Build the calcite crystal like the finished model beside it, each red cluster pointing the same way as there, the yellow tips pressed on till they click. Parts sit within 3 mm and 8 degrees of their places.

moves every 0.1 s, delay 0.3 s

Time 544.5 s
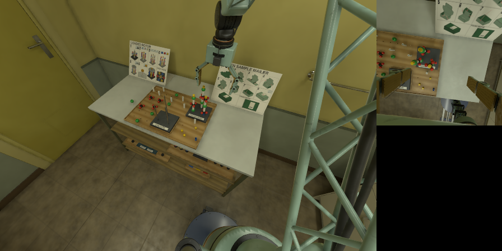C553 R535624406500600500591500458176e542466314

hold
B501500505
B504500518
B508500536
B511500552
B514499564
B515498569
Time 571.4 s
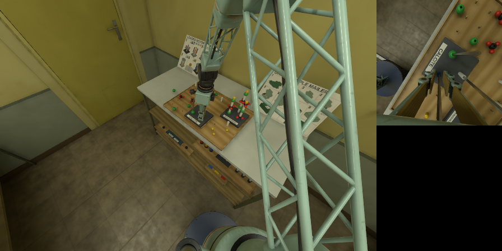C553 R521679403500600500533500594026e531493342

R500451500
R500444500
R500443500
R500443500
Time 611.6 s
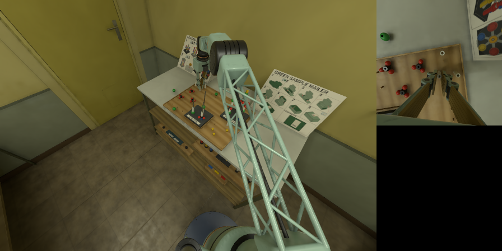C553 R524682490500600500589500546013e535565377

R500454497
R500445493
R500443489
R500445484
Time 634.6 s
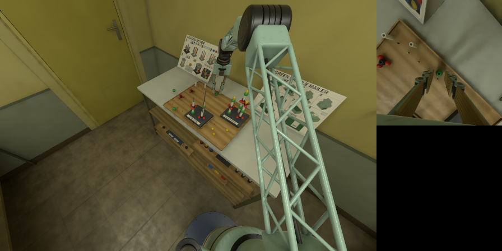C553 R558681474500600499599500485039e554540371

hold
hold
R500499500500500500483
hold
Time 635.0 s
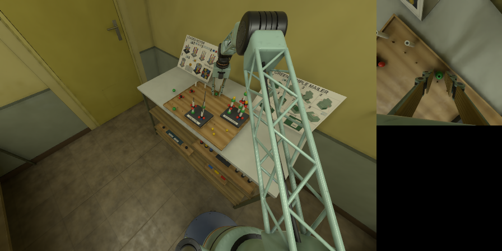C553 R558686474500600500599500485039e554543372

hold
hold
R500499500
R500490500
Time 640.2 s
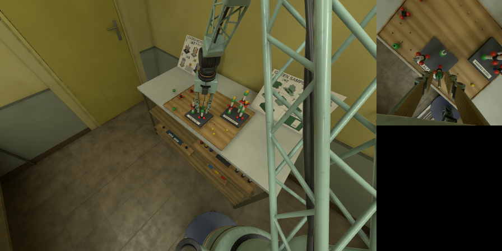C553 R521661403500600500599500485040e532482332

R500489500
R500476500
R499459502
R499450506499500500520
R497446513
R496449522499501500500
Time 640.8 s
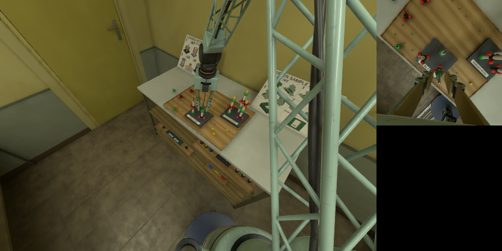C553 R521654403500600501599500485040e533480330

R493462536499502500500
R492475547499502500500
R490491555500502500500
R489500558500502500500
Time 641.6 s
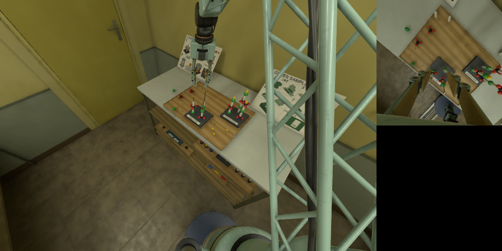C553 R516629431500600498598500481060e532481331

R490520556502502500500
R490524554
R490530552503502501500
R491537549503502501500
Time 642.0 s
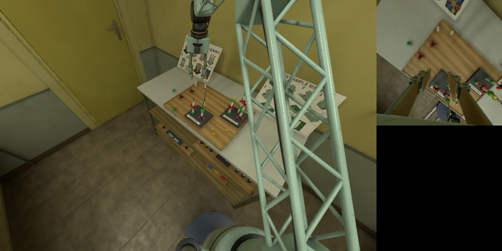C553 R512633454501600497598499479060e529500347

R492543542
R493549536503502500500
R495553527
R497553519
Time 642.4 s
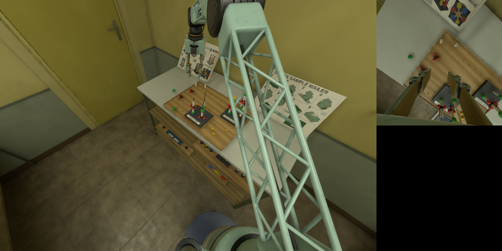C553 R508647476500600497597499476060e526532366

R498546511
R499537506
R500525502
R500515501
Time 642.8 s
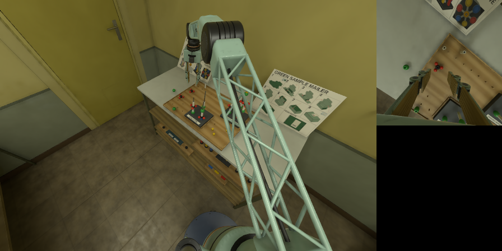C553 R507665484500600498597499475060e525550372

R500506500
hold
hold
hold
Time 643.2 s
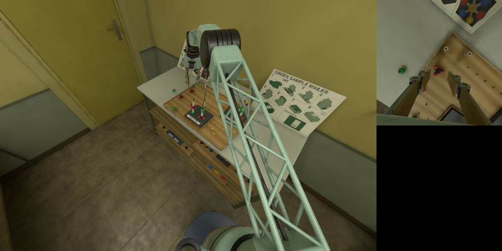C553 R507674485500600499597500475060e525556374

R500511500
R500522500
R500530500
R500526500
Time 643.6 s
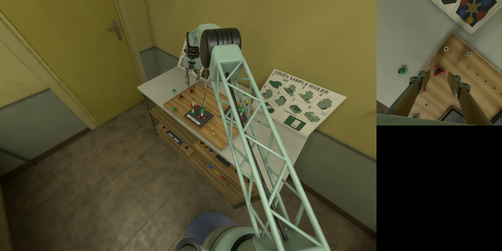C553 R507674485500600500597500475060e525555374

R500517500
R500510500
R500504500
hold
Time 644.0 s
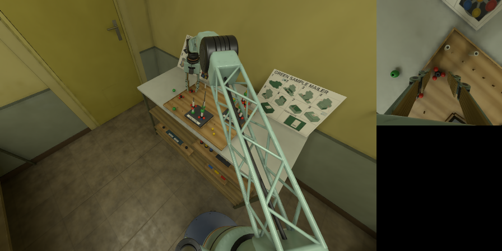C553 R507684485500600500597500475060e524561375

hold
R500500500500500500483
hold
hold
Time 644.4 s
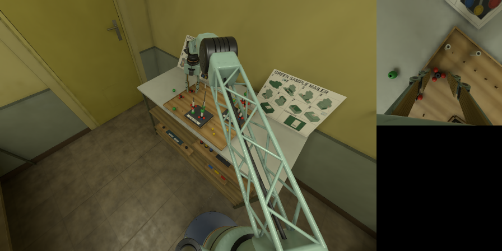C553 R507686485500600500597500475060e524562375

hold
hold
hold
R500498500
R500489500
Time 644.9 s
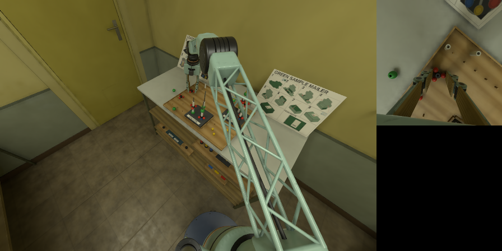C553 R507686485500600500597500475045e524562375

R500477500
R501461498
R501450496500501500500
R502443492499504500500
R503444489499507500500
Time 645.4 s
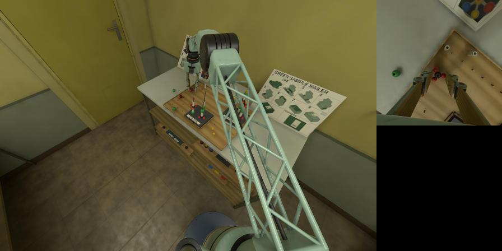C553 R507680485500600500597500475045e524559375

R506447483498509500500
R507447477499510500500
R509451471499511500500
R511456465498511500500
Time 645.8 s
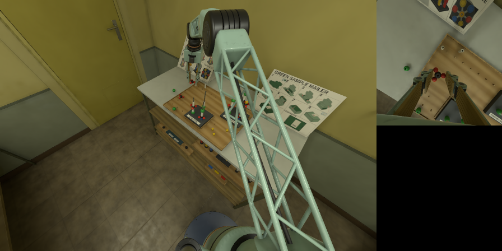C553 R508658481500600501595500468045e526542369

R513463459498511500500
R514468454497511500500
R515475451498511500500
R516481449497511499500
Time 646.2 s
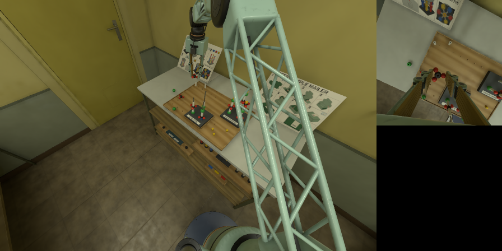C553 R512639469500600502589501454045e528518359

R517488446497511499500
R517491446497511500500
R517496447497510500500
R516499450497508500500
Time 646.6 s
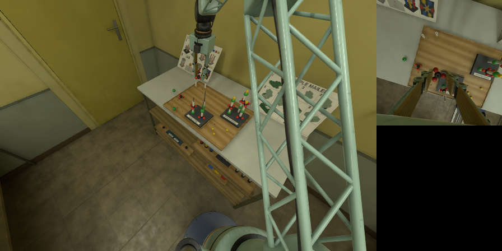C553 R518629449500600502581502441045e532495344

R513503458497505499500
R510504468498503499500
R506506482
R503507492
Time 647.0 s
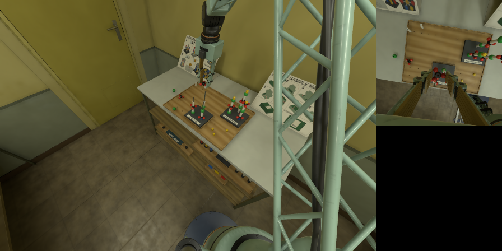C553 R524628428499600502572502431045e536479330

R500506499498500500500
R500503500
hold
hold
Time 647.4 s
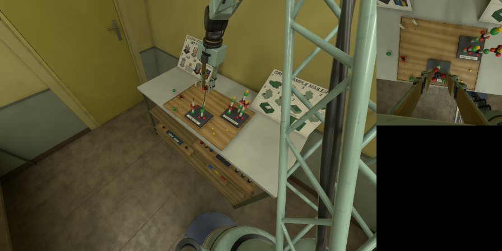C553 R526630421500600501571500430045e537475325

R500505500
R499509500
R499513500
R500513500
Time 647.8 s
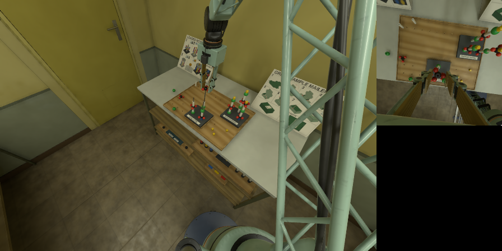C553 R526630421500600500571500430045e537476326

R500520500
R500529500
R500535500
R500535500
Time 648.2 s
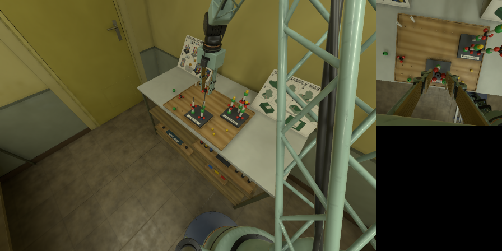C553 R526635421500600500571500430045e537478328

R500531500
R500526500
R500516500
R500509500501500500514
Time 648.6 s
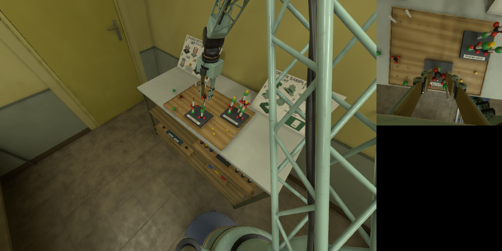C553 R526649421500600499571500430045e536484334

hold
hold
hold
R500500500
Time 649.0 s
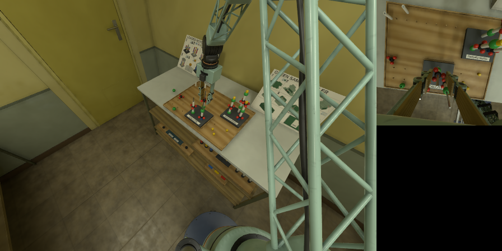C553 R526656421500600500571500430045e536488338

hold
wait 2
R500490500
R500479502
R501465509
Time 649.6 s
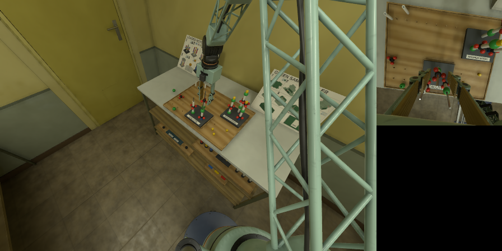C553 R526656421500600500571500430060e536488338

R503462520500499499467
R505469535500499499500
R506481547501498498500
R507494554501498498500
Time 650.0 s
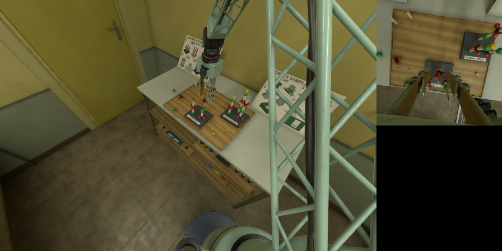C553 R526646423500600501571501430060e536484334

R508501555502498498500
R508504555503498498500
R508506555504498498500
R507508556505498498500
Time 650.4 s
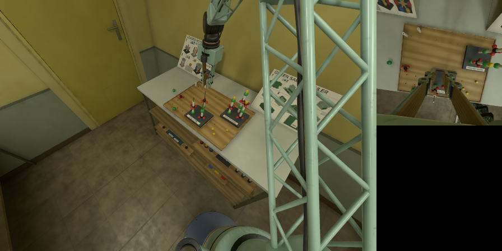C553 R529638442502600501573499432027e537490340

R508510556505498498500
R507514555505498498500
R507517554505498498500
R507522552505498498500
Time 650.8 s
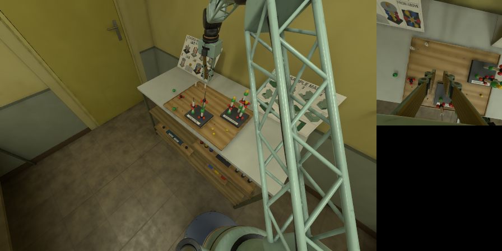C553 R533640466505600503575499434027e538510355

R507527550505498498500
R507534545504498498500
R506539540504498498500
R505545531504498498500
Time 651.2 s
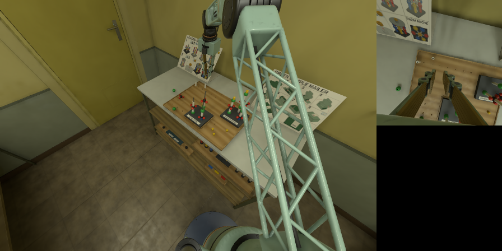C553 R535646485506600506577499436027e538527365

R503545521
R502539512
R501531506
R500520502
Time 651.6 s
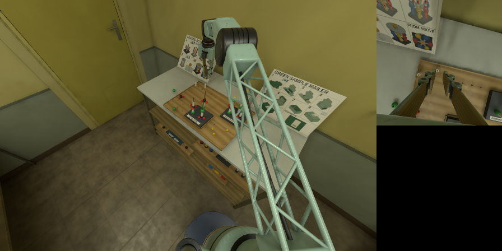C553 R537662499508599508578498438027e538555375

R500511501502500500500
hold
hold
R500500500
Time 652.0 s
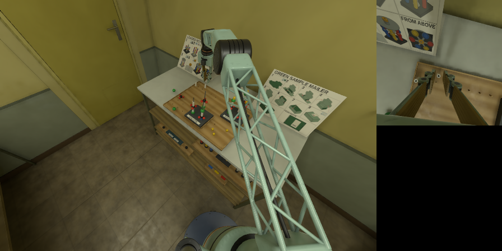C553 R537673501509599510578499438027e538564377

hold
R500501500
R500508500
R500515501
